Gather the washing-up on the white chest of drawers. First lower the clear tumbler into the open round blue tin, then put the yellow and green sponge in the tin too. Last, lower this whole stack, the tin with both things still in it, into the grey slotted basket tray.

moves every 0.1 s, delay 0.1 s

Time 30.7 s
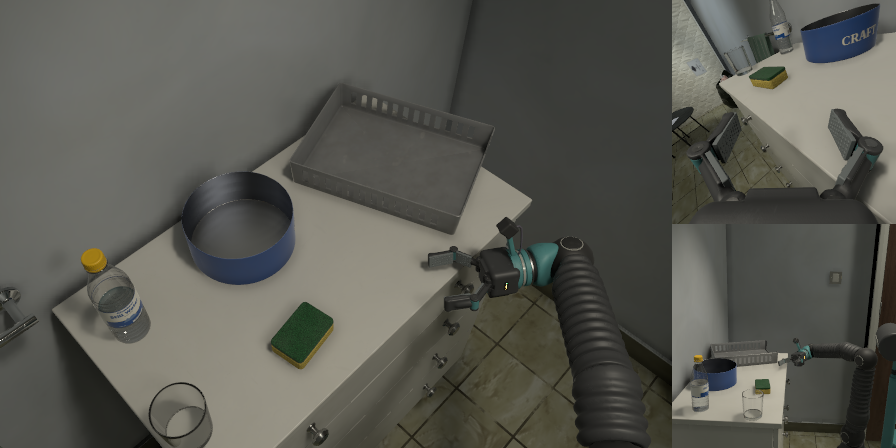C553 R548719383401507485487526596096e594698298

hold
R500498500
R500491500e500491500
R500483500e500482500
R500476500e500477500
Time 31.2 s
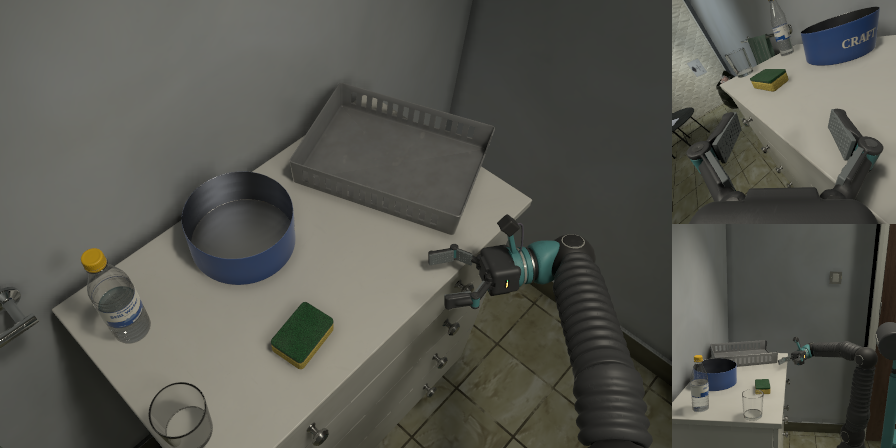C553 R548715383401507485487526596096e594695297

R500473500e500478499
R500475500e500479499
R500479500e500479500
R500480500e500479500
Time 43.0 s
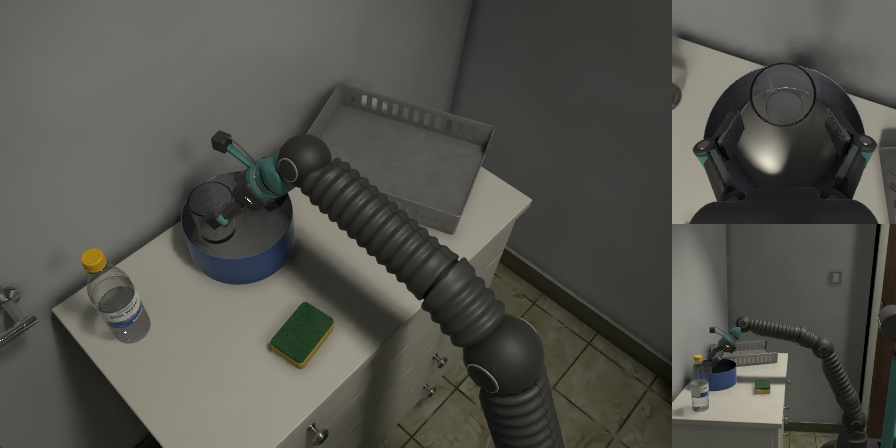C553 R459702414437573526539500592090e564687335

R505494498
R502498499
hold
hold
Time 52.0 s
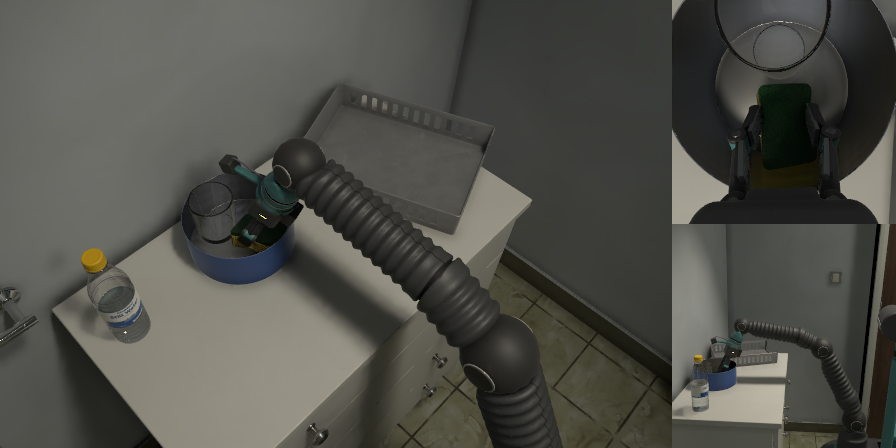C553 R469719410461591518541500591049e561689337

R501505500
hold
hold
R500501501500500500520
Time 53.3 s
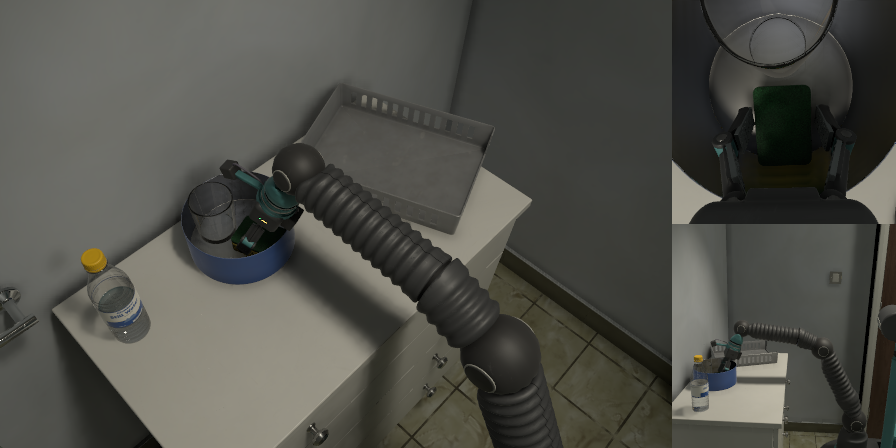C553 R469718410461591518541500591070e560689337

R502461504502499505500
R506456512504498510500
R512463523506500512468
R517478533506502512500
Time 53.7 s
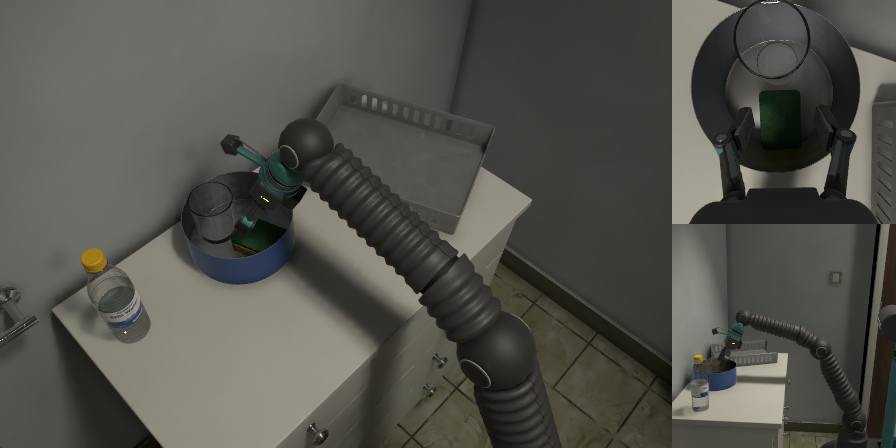C553 R470702414453586521540500592070e562689339

R518491535504503510500
R516497531503503507500
R512498522503503505500
R508498514502502504500
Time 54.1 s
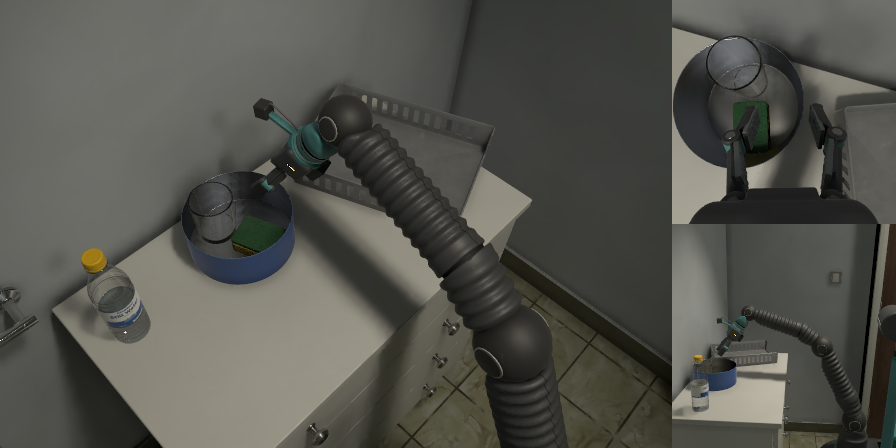C553 R477698427443578527544500590041e567688341

R504499508
R501500503501500500500
R500500501501500500500
hold
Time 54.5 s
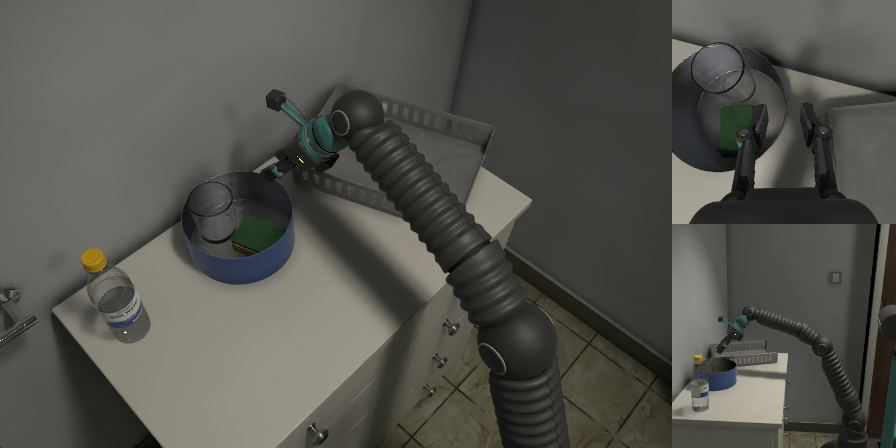C553 R479697430442576529545500589038e568688342

hold
hold
R499505500
R497511501
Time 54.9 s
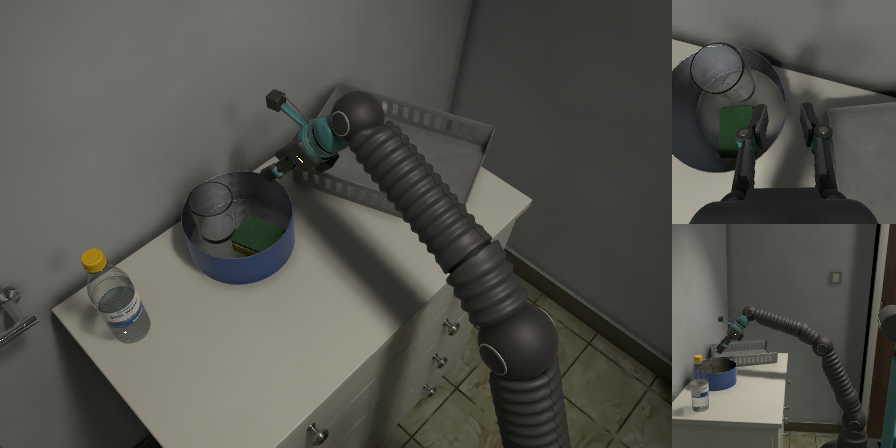C553 R479698430442576529545500589038e568688341

R494520503
R492527504
R490532505
R490532505
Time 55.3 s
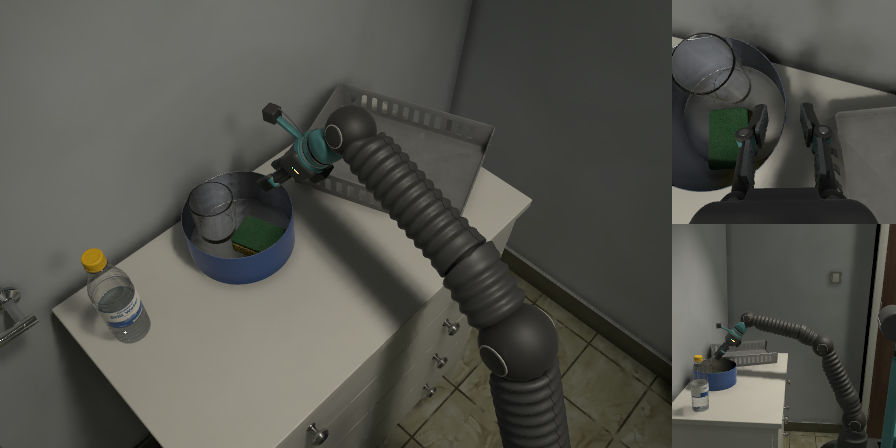C553 R475709432441576529545500589038e567688341

R491530505
R493525504
R495518503
R497510502
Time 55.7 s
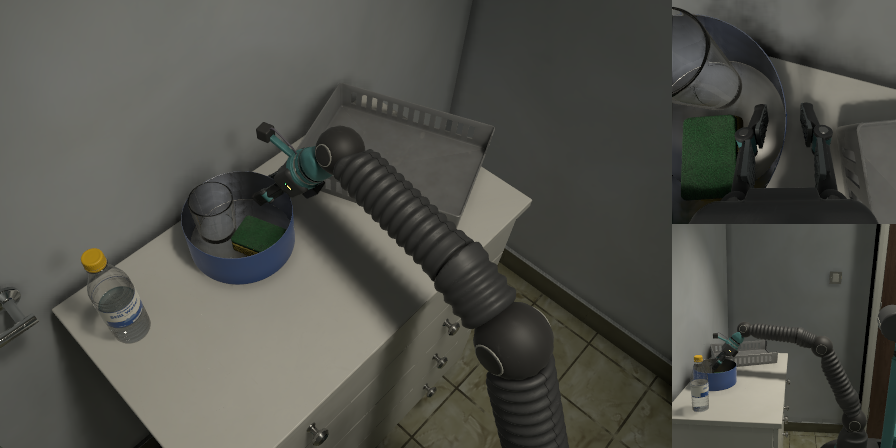C553 R472719433441576529545500589038e566689342

R499505501
R500501500
hold
R500499500500500500462
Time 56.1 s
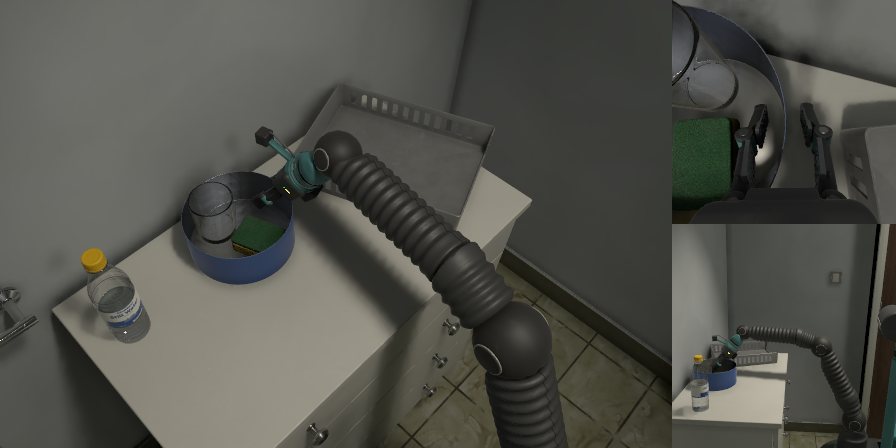C553 R472721434442576529545500589038e566689342

R500500500
R500501500
hold
hold
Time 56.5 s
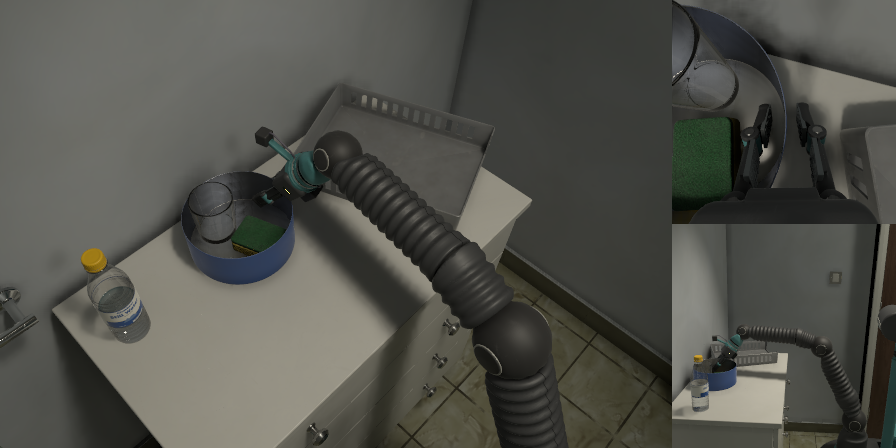C553 R472721434442576529545500589011e566689342

hold
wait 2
R500496500499500501500
R500491500498500501500
R500481500496501502500
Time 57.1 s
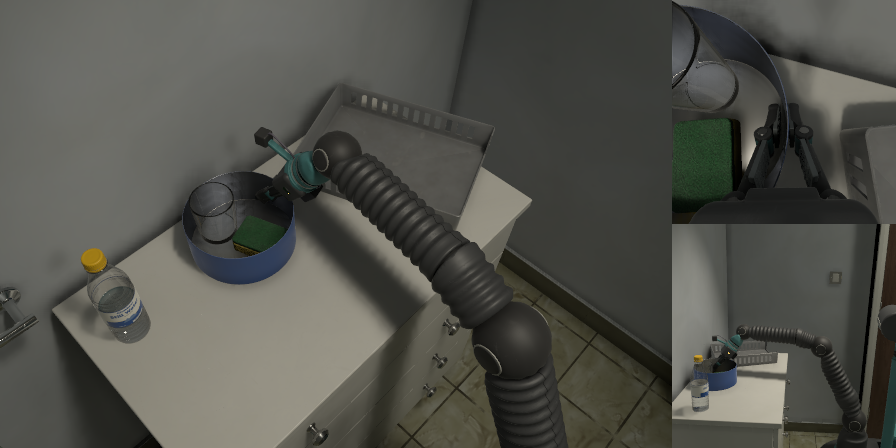C553 R472721434442576530544499590007e565689342

R501472499496501503500
R505462501497502503500
R510459503498503502500
R520462508498505502500
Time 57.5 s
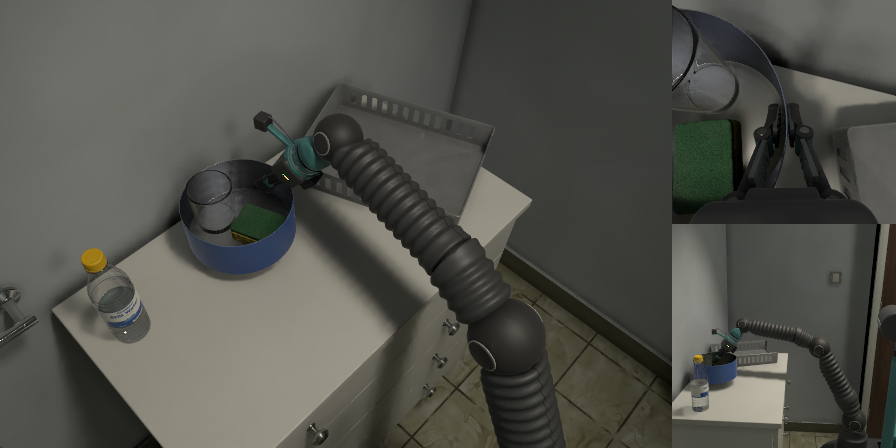C553 R473708434442576529546502589008e564691345

R529470513498507502500
R539480517499509502500
R544489519499510502500
R547494520499510502500
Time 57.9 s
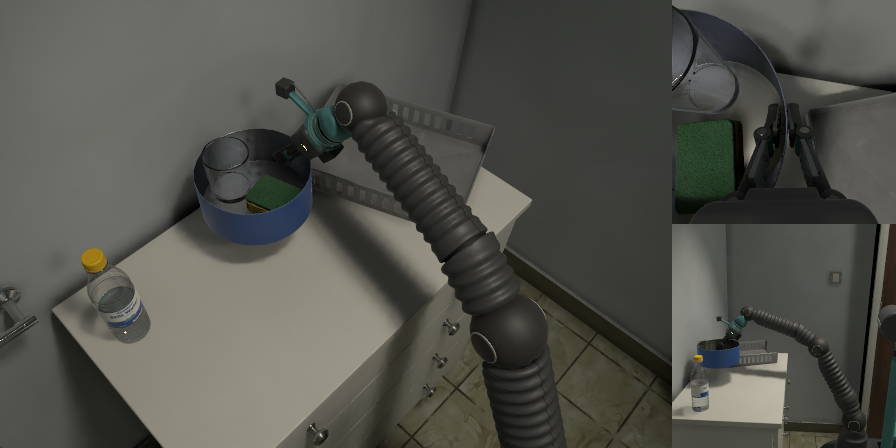C553 R486698440445576534556503583008e569689346

R547496520499510501500
R547496520499511501500
R547497520499511501500
R547496520499511502500
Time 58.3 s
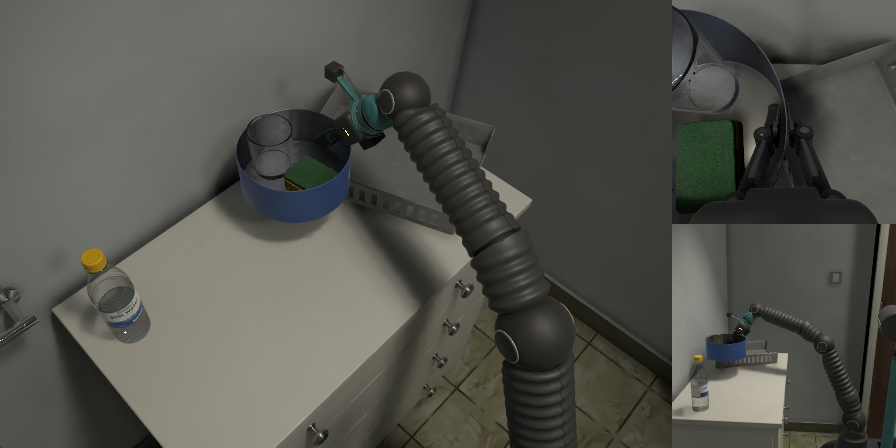C553 R506697449451576543568503574008e576687344

R546497520499510502500
R547496520499510502500
R547496520499511501500
R547495519499511501500
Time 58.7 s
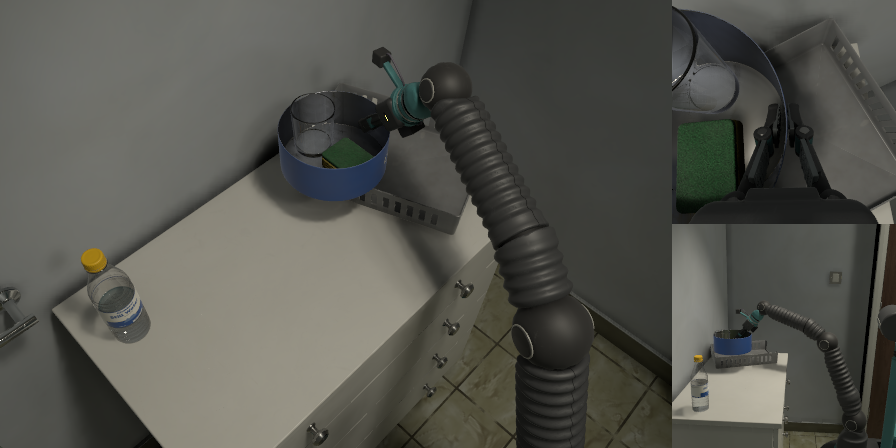C553 R526696459457576550578503563008e582687345

R545496519499510502500
R543496518500510502500
R539497517500509502500
R531497513500507502500
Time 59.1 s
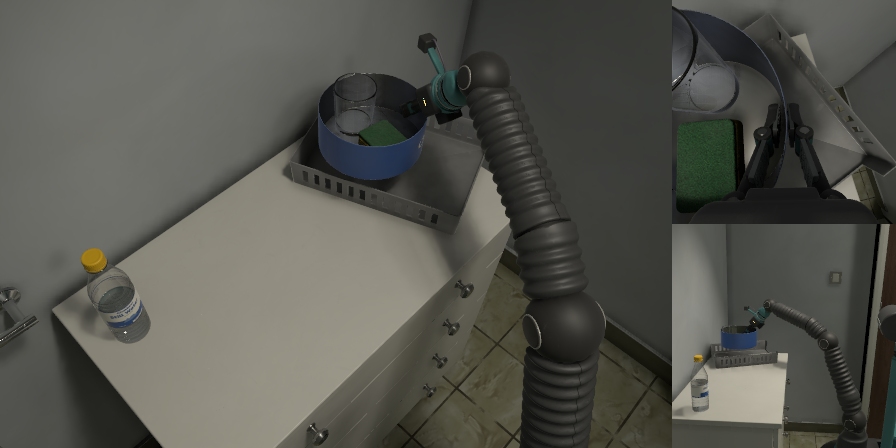C553 R545695467466576555587503550008e586687348

R524498510499505502500
R516497506499504501500
R510497504
R504498501500501502500
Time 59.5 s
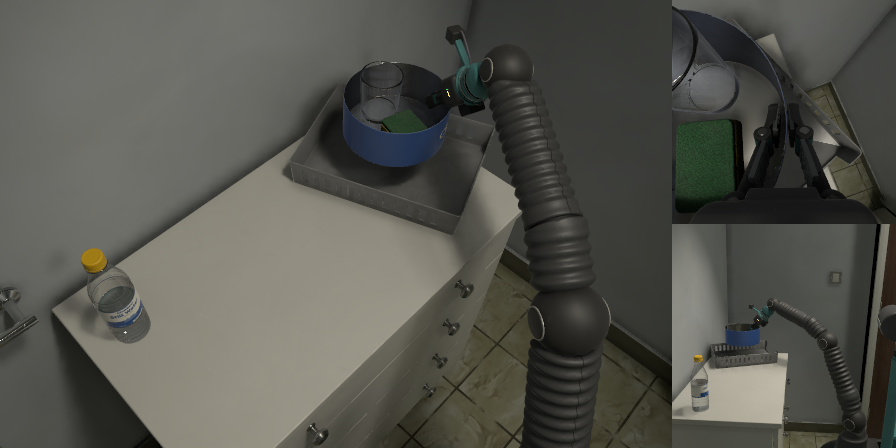C553 R554695471470576557590502544008e587688351

R502499500
R500498499500500503500
hold
R500498499499500503500
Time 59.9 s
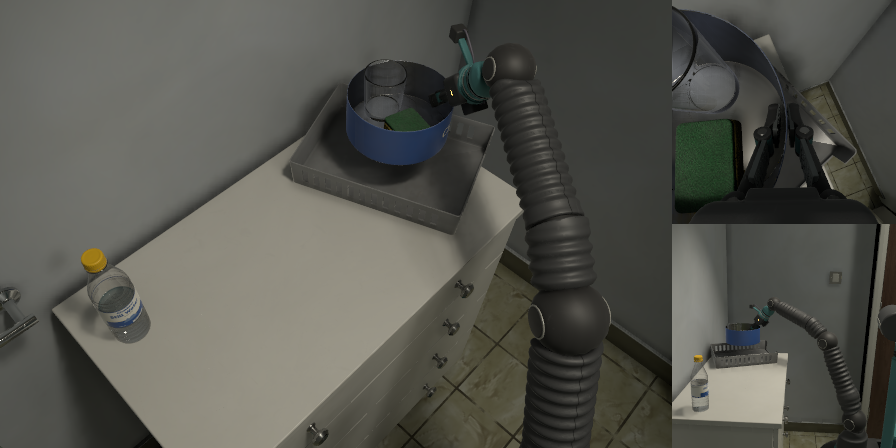C553 R555695472470576558590503543008e587688350

R500498499499500503500
hold
hold
R500501499
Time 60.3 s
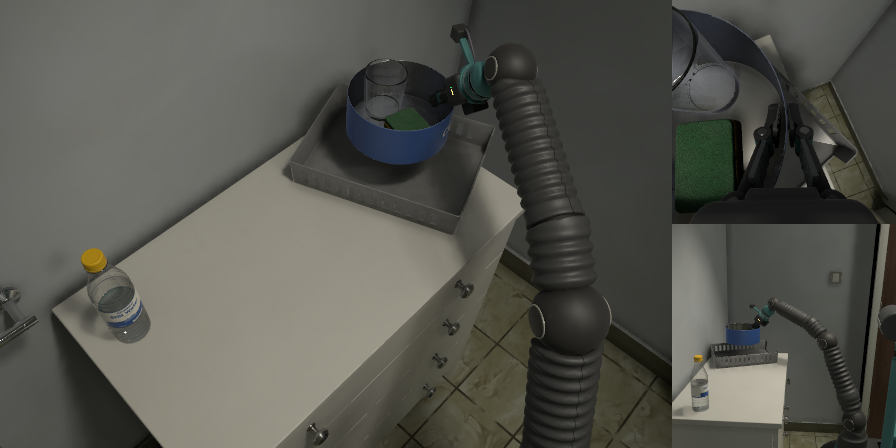C553 R555695472469576557590504543008e587688351

R500506499
R500514499500500502500
R500520499
R500527499500500501500
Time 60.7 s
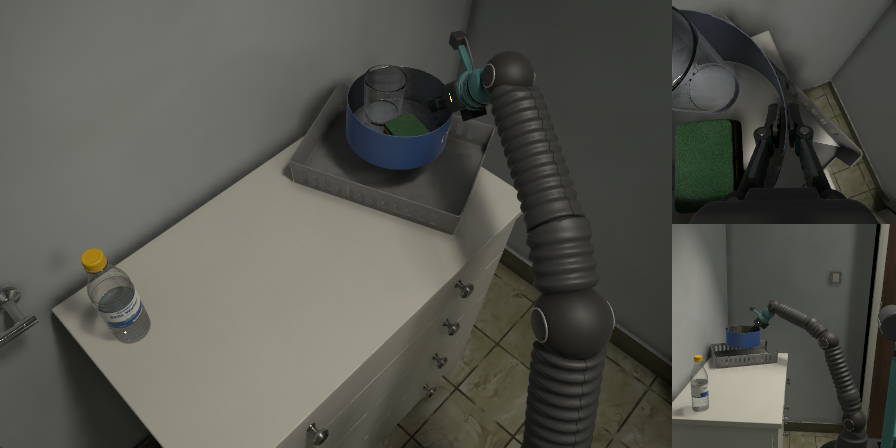C553 R555701472469576558590503543008e588687348

R500532499500500501500
R500531499500500501500
R501525499
R501519499
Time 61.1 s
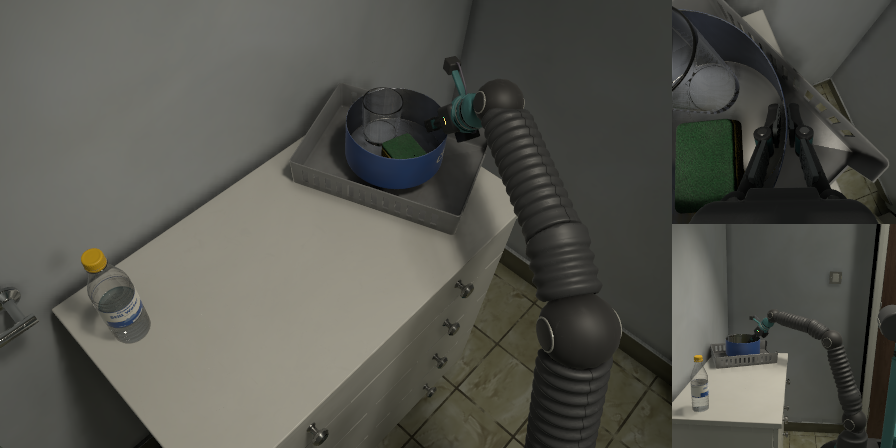C553 R555714472471576558590502543008e588685344

R500514498
R500510499
R500506499
hold
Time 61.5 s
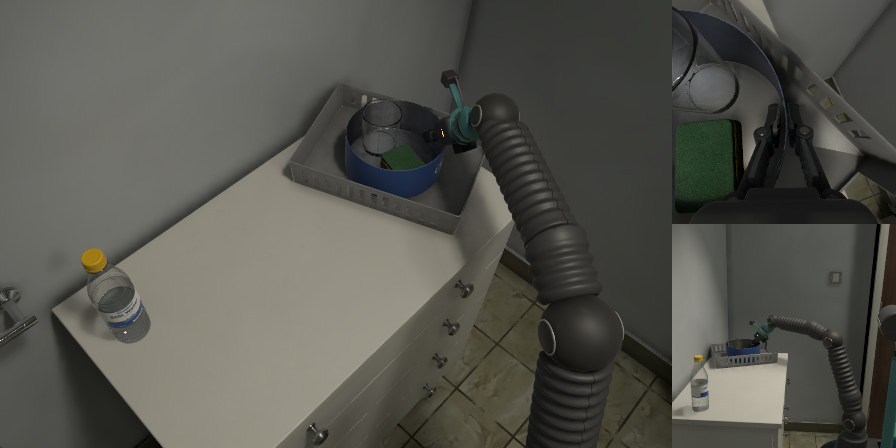C553 R555720472471576558590502543008e588685343

R500499499
hold
hold
R500500500500500501500
R500502500501500498524
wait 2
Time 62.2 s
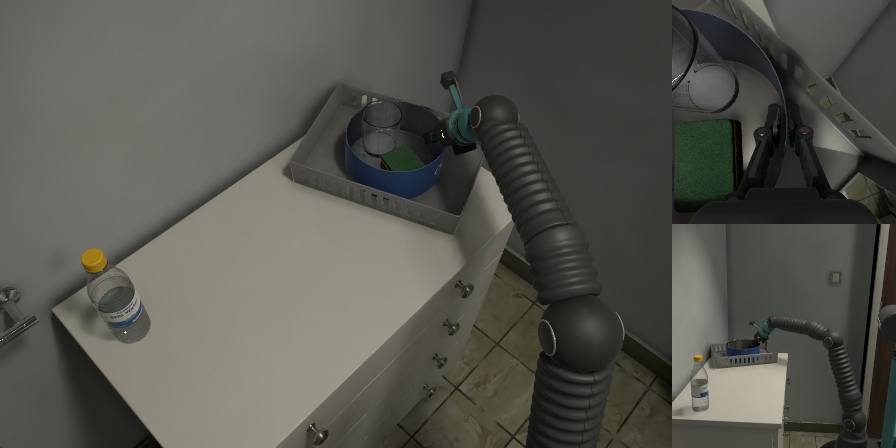C553 R555720472473576559590499543007e588685343

hold
hold
hold
R500502500
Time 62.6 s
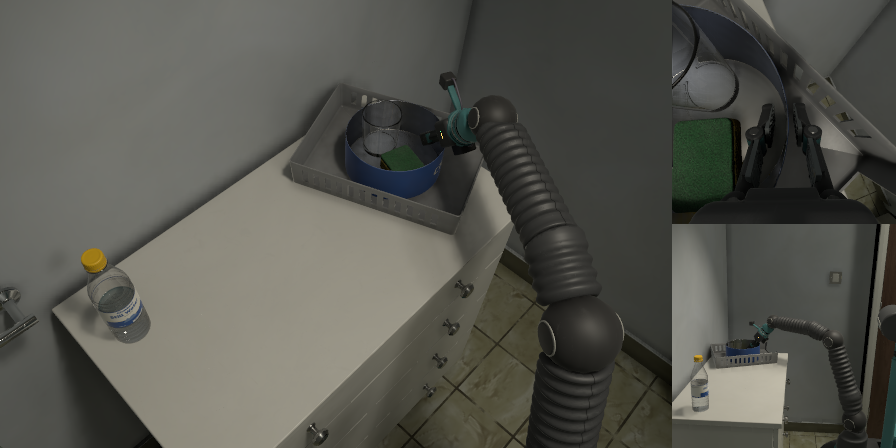C553 R555720471472576559590500543032e588685343

hold
R500501500
R501497499
R502492497
R503481493
